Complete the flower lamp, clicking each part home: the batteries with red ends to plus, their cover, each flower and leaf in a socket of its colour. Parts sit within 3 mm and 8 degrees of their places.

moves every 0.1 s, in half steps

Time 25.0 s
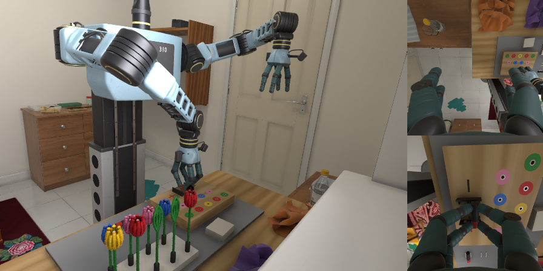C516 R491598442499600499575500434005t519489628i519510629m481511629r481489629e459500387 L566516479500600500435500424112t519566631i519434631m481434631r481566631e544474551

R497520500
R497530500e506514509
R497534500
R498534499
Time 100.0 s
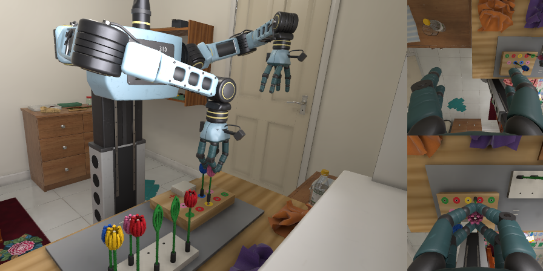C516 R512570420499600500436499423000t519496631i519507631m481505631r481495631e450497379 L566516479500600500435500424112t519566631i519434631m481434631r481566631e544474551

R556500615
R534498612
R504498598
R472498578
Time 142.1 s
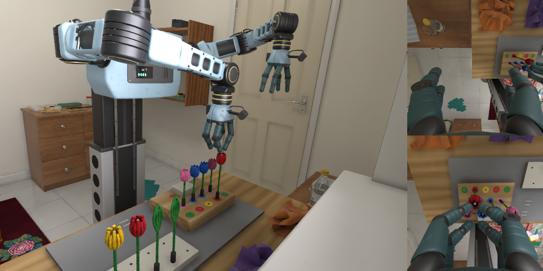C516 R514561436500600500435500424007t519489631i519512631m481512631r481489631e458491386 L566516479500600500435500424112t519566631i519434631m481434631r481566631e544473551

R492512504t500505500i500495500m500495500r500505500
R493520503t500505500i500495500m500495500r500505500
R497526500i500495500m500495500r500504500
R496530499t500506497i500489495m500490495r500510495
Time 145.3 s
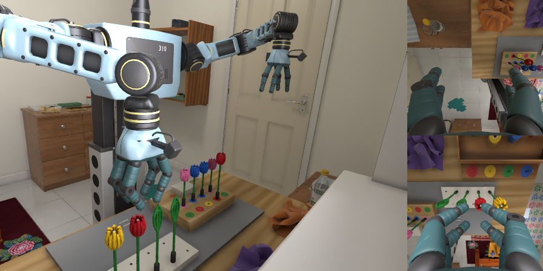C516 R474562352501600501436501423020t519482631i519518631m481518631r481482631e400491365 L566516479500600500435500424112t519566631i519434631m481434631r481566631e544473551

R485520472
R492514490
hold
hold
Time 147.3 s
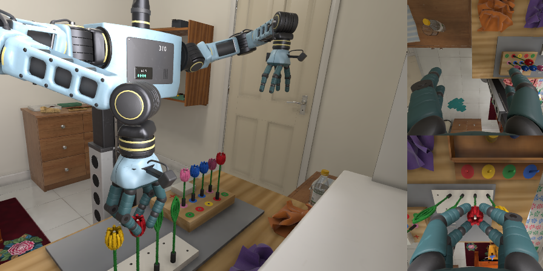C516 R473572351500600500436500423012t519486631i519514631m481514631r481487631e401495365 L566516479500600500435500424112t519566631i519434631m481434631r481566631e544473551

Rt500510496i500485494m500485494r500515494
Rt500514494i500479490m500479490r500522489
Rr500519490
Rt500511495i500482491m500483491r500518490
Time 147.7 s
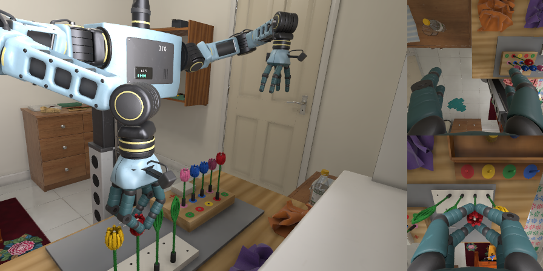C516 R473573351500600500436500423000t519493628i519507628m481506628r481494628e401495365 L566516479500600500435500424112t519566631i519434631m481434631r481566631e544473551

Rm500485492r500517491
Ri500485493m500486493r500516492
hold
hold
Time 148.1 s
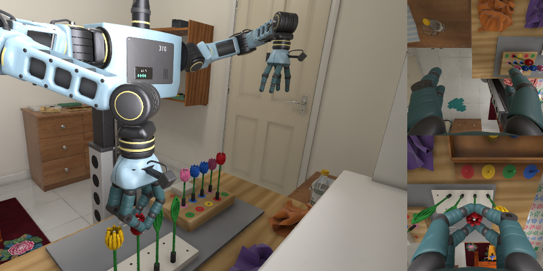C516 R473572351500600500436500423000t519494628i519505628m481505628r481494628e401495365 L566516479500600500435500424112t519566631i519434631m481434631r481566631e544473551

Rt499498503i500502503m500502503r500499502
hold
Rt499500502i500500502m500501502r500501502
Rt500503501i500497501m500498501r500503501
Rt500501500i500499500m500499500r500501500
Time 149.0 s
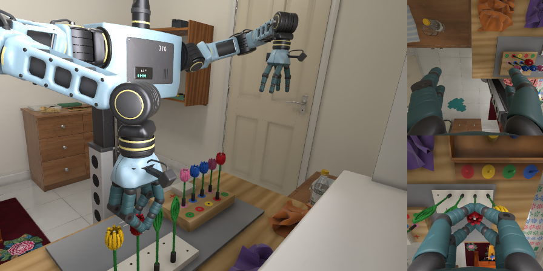C516 R474572351500600500436500423000t519494630i519505630m481505630r481495630e401495365 L566516479500600500435500424112t519566631i519434631m481434631r481566631e544473551

R494438505e490476503
R486438520
R475452539
R477472567t500511495i500482491m500483491r500517491
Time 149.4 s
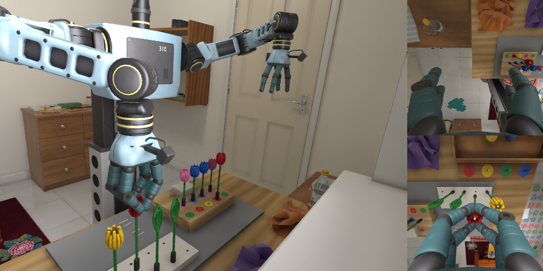C516 R472562353501600500436500423000t519494631i519505631m481506630r481495631e397492365 L566516479500600500435500424112t519566631i519434631m481434631r481566631e544473551

R491488594t500512493i500480489m500481489r500519489
R517496615t500513493i500478487m500479488r500521488
R542498625
R561498626
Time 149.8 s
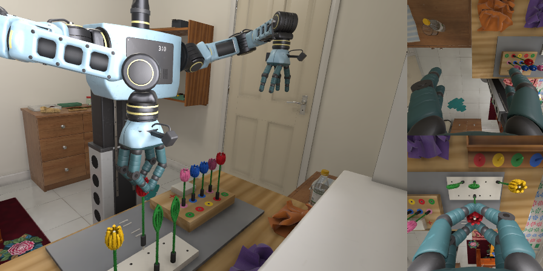C516 R473561369501600499436500423000t519495630i519505631m481505630r481495631e398491365 L565516479500600500435500424112t519566631i519434631m481434631r481566631e544473551

R571500625502500501500e601488495
R577500623
R580500620
R581498621
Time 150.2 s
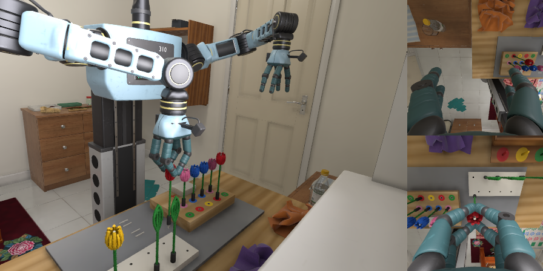C516 R486561389499600499436499423000t519495630i519505631m481505630r481495631e415490365 L566516479500600500435500424112t519566631i519434631m481434631r481566631e544474551

R581498621
R575498616
R565498606
R551500587
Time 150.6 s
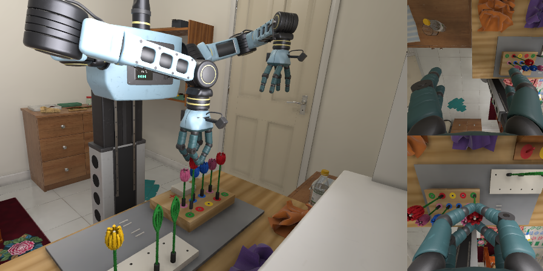C516 R498561408499600499436499423000t519495630i519505631m481505630r481495631e435490370 L566516479500600500435500424112t519566631i519434631m481434631r481566631e544474551

R534500563
R518504540
R506512519
R500514507
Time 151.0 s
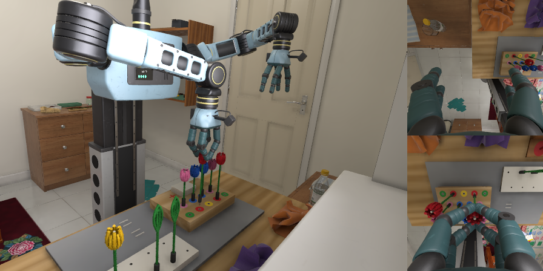C516 R503562417500600499436499423000t519495630i519505631m481505630r481495631e442491374 L566516479500600500435500424112t519566631i519434631m481434631r481566631e544474551

R499512502
hold
hold
hold
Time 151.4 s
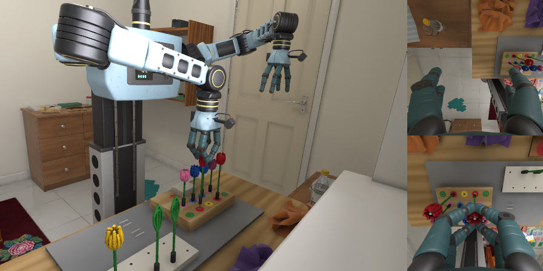C516 R504563417500600500436500423000t519495630i519505631m481505630r481495631e443492374 L566516479500600500435500424112t519566631i519434631m481434631r481566631e544474551

hold
hold
R496498499
R495500497
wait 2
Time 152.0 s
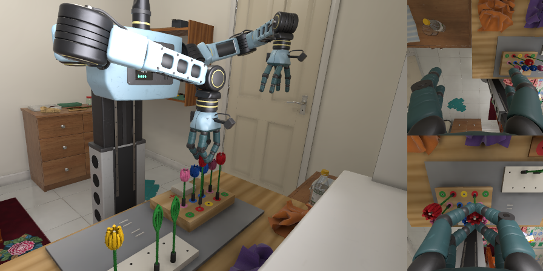C516 R503563417500600500436500423000t519495630i519505631m481505630r481495631e442492373 L566516479500600500435500424112t519566631i519434631m481434631r481566631e544474551

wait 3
R497502498
R497504498
R497508498
R497512500
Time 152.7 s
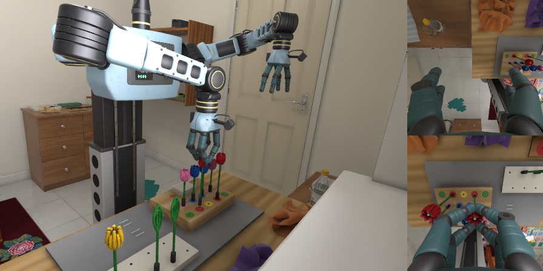C516 R503564417500600500436500423000t519495630i519505631m481505630r481495631e442492373 L566516479500600500435500424112t519566631i519434631m481434631r481566631e544474551

R497514500
R497510500
hold
R497502500
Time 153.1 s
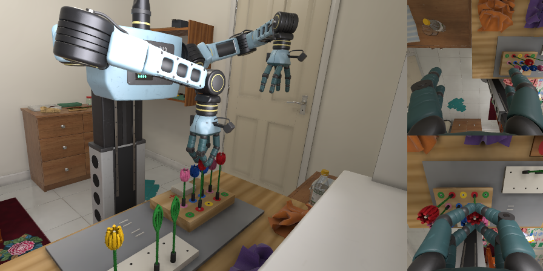C516 R503566417500600500436500423000t519495630i519505631m481505630r481495631e442493374 L566516479500600500435500424112t519566631i519434631m481434631r481566631e544474551

hold
hold
hold
R496504502t499521487i500468477m500469478r500532477
R495510504t499525483i500462469m500463470r500537469
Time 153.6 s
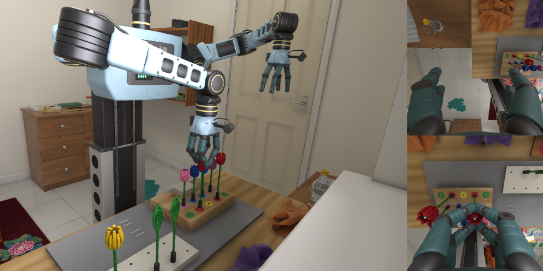C516 R503567417500600500436500423000t519495630i519505631m481505630r481495630e442493374 L566516479500600500435500424112t519566631i519434631m481434631r481566631e544474551

Rt500517489i500472480m500473481r500528480
R496506502t500499498i500495495m500496496r500505495
Rt500486501i500513500m500513501r500487500
Rt500486502i500515501m500515501r500485501
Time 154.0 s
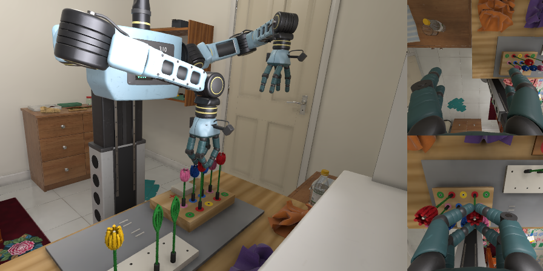C516 R503568417500600500436500423005t519488630i519509630m481510630r481490630e443494374 L566516479500600500435500424112t519566631i519434631m481434631r481566631e544474551

Rt500488502i500514502
Rt500495501i500510501m500510501r500493501
Ri500507500
R498498499i500502500m500502500
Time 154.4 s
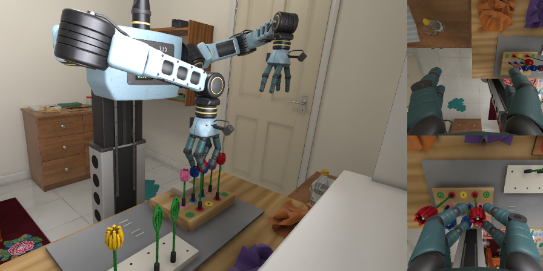C516 R503568417500600500436500423025t519480631i519522631m481521631r481480631e443494374 L566516479500600500435500424112t519566631i519434631m481434631r481566631e544474551

R497488500i500499500m500499500
R497476500
R497462500
R497456500t500505500i500495500m500495500r500505500
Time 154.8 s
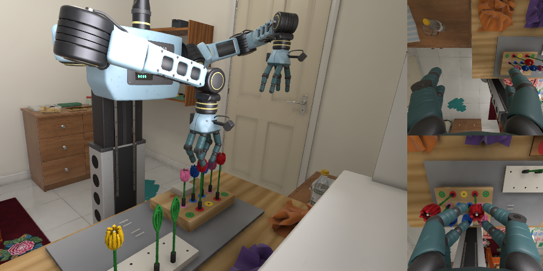C516 R503564417500600500436500423024t519480631i519520631m481520631r481480631e442493374 L566516479500600500435500424112t519566631i519434631m481434631r481566631e544474551

R491466506e497476500
R483480510t500505500i500495500m500495500r500505500e498484499
R478492514t500505500i500495500m500495500r500505500
R478498514t500505500i500495500m500495500r500505500
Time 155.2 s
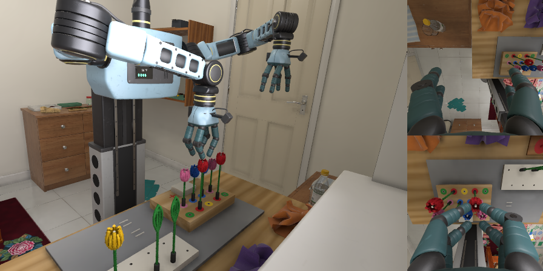C516 R501560419500600500436500423011t519487631i519514631m481514631r481486631e442490373 L566516479500600500435500424112t519566631i519434631m481434631r481566631e544473551

R482504512t500505500i500495500m500495500r500505500
R487506508t500505500i500495500m500495500r500505500
R492512504t500505500i500495500m500495500r500505500
R496520502t500505500i500495500m500495500r500505500
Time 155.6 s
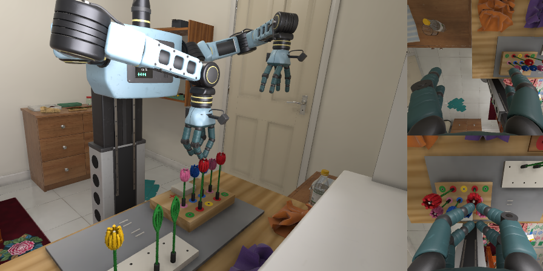C516 R500562420500600500436500423000t519493631i519509631m481508631r481492631e441490373 L566516479500600500435500424112t519566631i519434631m481434631r481566631e544473551

R497526500i500495500m500495500r500504500
R496530499t500505497i500491496m500492496r500508496
R496530499t500504498i500490495m500491495r500509495
Rt500505498i500488495m500491495r500510495
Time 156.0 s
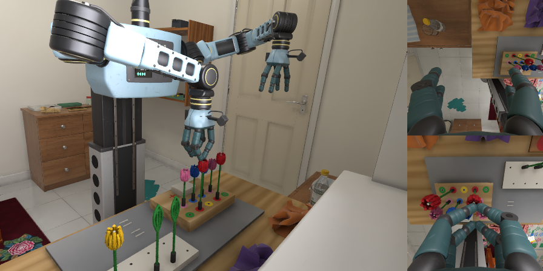C516 R500563420502600499436500423000t519497629i519509631m481506630r481494630e442491373 L565516479500600500435500424112t519566631i519434631m481434631r481566631e544472551

Rt500505498i500487495m500490495r500510495
Rt500506498i500486494m500489494r500511494
R500500497500500500500i500485494m500488494r500513494
R501500498t500507497i500484493m500486493r500514493
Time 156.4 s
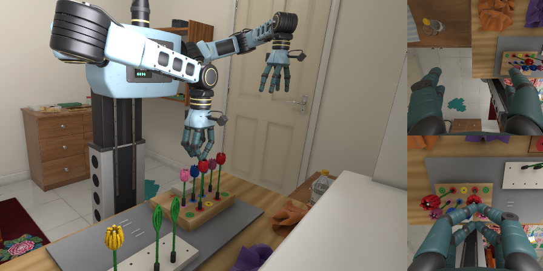C516 R500563420502600498436500423000t519497629i519509630m481506630r481495630e442491373 L566517479500600500435500424112t519566631i519434631m481434631r481566631e544473551

Ri500482492m500485492r500515492
Rt500508496i500481491m500484491r500516491 L497498500
Rt500509496i500480491m500483491r500517491
Rt500509495i500480490m500482490r500518490
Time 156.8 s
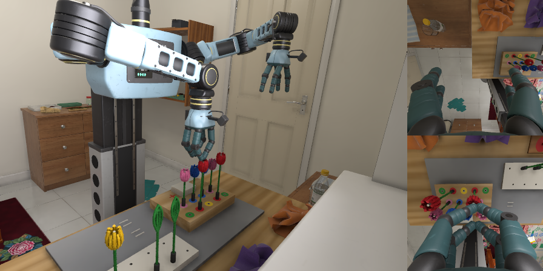C516 R500563420502600498436500424000t518498629i519509631m481506630r481495630e442491373 L566516479500600500435500424112t519566631i519434631m481434631r481566631e544473551

R497492498t500505497i500485493m500487493r500513493
R495480494t500495500i500497497m500500498r500500498
R487472476t500486502i500508500m500510501r500489501
R477470452t500486502i500510501m500512501r500488501
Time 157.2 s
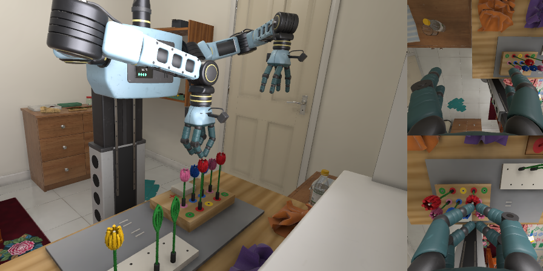C516 R499560418502600498436500423005t518489630i519511630m481510630r481490630e440490372 L566517479500600500435500424112t519566631i519434631m481434631r481566631e544473552

R462480422502500501500
R450488397
R443498379t500499500
R440502373
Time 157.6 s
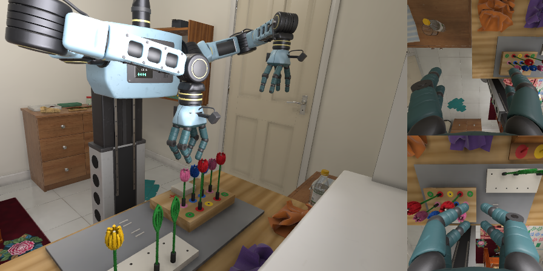C516 R492558401502600499436501423019t518482631i519517631m481518631r481483631e427489367 L566516479500600500435500424112t519566631i519434631m481434631r481566631e544473552

R440506370i500501500r500499500
R440506370e403502488
R440508373500500503500e416504495
R440508373e422500499
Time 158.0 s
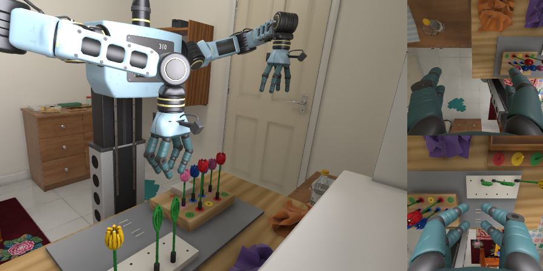C516 R483559380501600500436501423019t518482631i519518631m481518631r481482631e410489364 L566516479500600500435500424112t519566631i519434631m481434631r481566631e544472552

R440510373
R442510371
R442510371
R442510374499500502500
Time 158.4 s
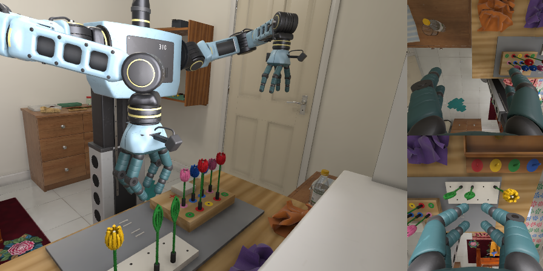C516 R473561358500600501436501423019t518482631i519518631m481518631r481482631e399491365 L566516479500600500435500424112t519566631i519434631m481434631r481566631e544473552

R447508384
R454506402
R466510430
R479514456
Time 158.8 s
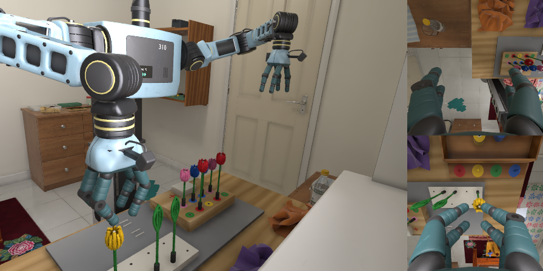C516 R466563343500600501436501423019t518482631i519518631m481518631r481482631e395492366 L566516479500600500435500424112t519566631i519434631m481434631r481566631e544473552

R489514480
hold
R500502500500500500500
R499500502
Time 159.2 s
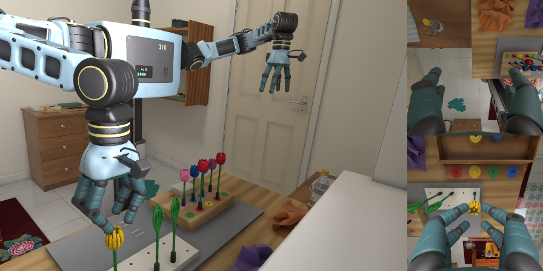C516 R466564341500600501436500423019t518482631i519518631m481518631r481482631e395492366 L566516479500600500435500424112t519566631i519434631m481434631r481566631e544473552

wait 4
R500498503
hold
hold
R499498504
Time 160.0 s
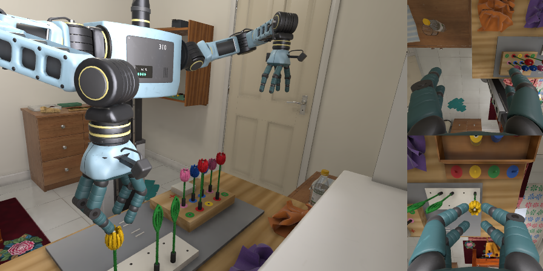C516 R466564341500600501436500423019t518482631i519518631m481518631r481482631e395492366 L566516479500600500435500424112t519566631i519434631m481434631r481566631e544473552

hold
hold
hold
R497508500
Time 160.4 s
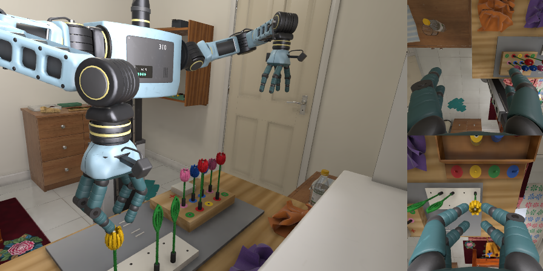C516 R466564342500600501436501423019t518482631i519518631m481518631r481482631e395492366 L566516479500600500435500424112t519566631i519434631m481434631r481566631e544473552

R497518500
R497532500
R497540500t500505500i500495500m500495500r500505500
R497540500
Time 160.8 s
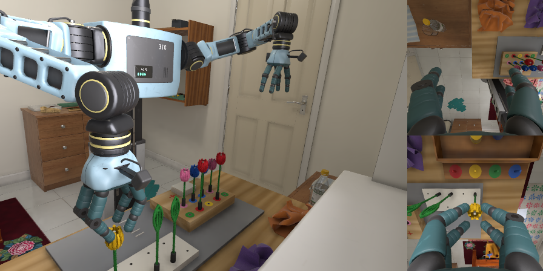C516 R466569341500600501436501423015t518484631i519516631m481516631r481484631e396494366 L566516479500600500435500424112t519566631i519434631m481434631r481566631e544473552

R499530502t500505500i500495500r500505500
R499518502t500503499i500496499m500496499r500504499
Rt500507497i500490496m500490496r500511496
Rt500509496i500486494m500486494r500514494
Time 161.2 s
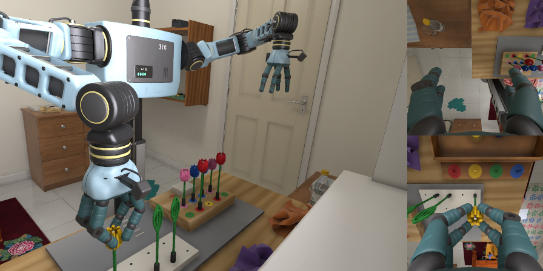C516 R466572341500600501436501423006t518489630i519511630m481512630r481488630e396495365 L566516479500600500435500424112t519566631i519434631m481434631r481566631e544473552

Rt500510496i500484493m500484493r500516493
Rt500512495i500481491m500481491r500519491
Rm500481490r500520490
Rt500509496i500484492m500484492
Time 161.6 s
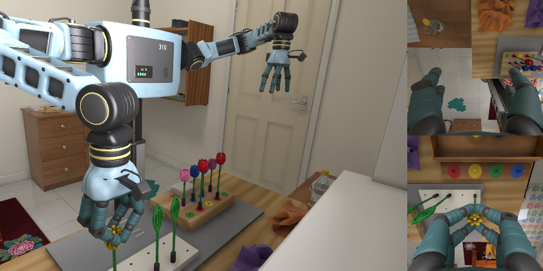C516 R466573341500600501436501423000t519494628i519505628m481505628r481494628e396495365 L566517479500600500435500424112t519566631i519434631m481434631r481566631e544473552

Rt500509496
Rr500516492
Rt500499503i500501503m500502504r500499503
hold
Rt500501502i500499502m500500503r500501502
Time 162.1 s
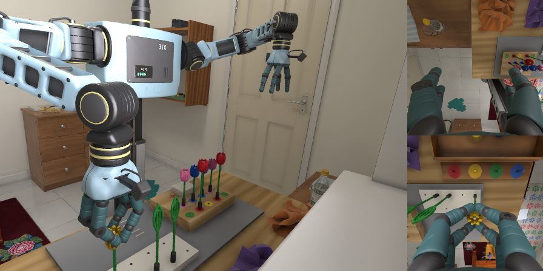C516 R466572341500600501436501423000t519492631i519506630m481507630r481493631e396495365 L566516479500600500435500424112t519566631i519434631m481434631r481566631e544473552

Rt500501500i500499500m500499500r500502500
Rt500508497i500489495m500489495r500512495
Rt500514493i500481489m500481489r500520489
Rt500516492i500477487m500478487r500523487
R499492502
R499478502i500478488
